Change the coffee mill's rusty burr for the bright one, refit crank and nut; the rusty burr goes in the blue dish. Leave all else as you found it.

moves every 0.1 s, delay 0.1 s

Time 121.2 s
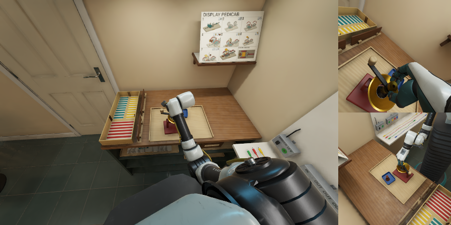C548 R511637375499600500495500600021t514528624i524565625m506563624r490540559l479540553e529628285

R498499499500558499500m500492497
R498498500500559499500t502509498i499496499m500496499r500500501
R498498500500558499500t500499500i500501500m500501500l500499501
R499498500500541499500t500498500i500502500m500502500
R499498500500511499500t501497500i500503500m500503500
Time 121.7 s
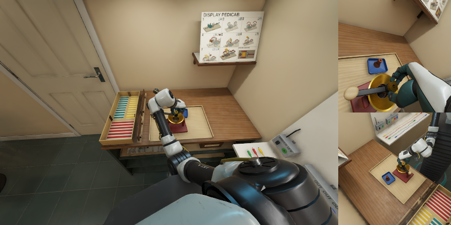C548 R511637376499600501580500560022t514527624i524565625m506564625r490541558l478541552e510621290

R499499499499480500500
R500498498499457500500i500501500
R500498497500446500500m500502500r500499501l501500501
R500498498501442500500i500501500m500502500r500500503l500500503
R499498499501441500500m500502500r500500504l500499503
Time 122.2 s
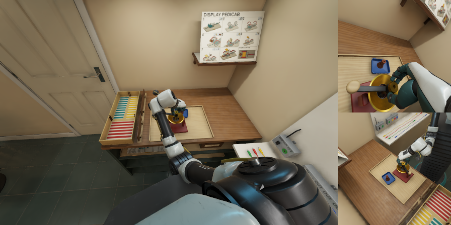C548 R511637375500600499557501582028t514525624i524568625m506568625r490541559l478540553e514624286

R499498499501441500500i499502500r500500503
R499498499500443500500r500500502l500500502
R499499499500444500500r500500502l501500502
R499498499500444500500r500500502
R500498498500445500500t501499501i500500501r500500502l500500502
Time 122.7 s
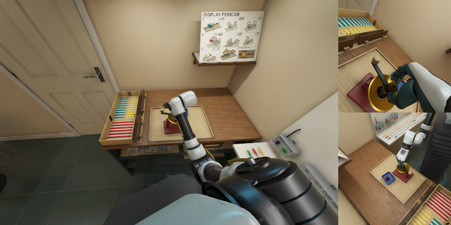C548 R510637376501600500463500593030t514524624i523570625m506569625r490540563l478539557e539627287

R500498499499444500500r500500502l500500502
R500499499499443501500m501501500
R499498500499442501500t500506500i500494500m501496500
R500498500499442501500
R499497500499452501500
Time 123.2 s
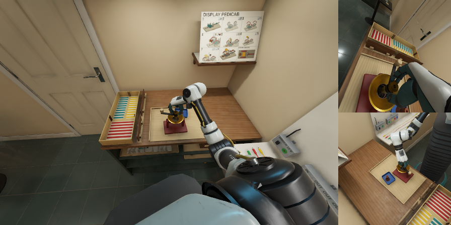C548 R510637375501600501403500523030t515524625i524569626m506569625r490540566l479539559e555617301

R499497499500472501500t500504499i500498499m499500500
R499497498500490500500t500512496i499494498m499496498r500500498l500500499
Rt500521493i499491497m499493497r500500497l501500497
Rt500522493i499490497m500492497
R499498499500501500500m500492497r500500497
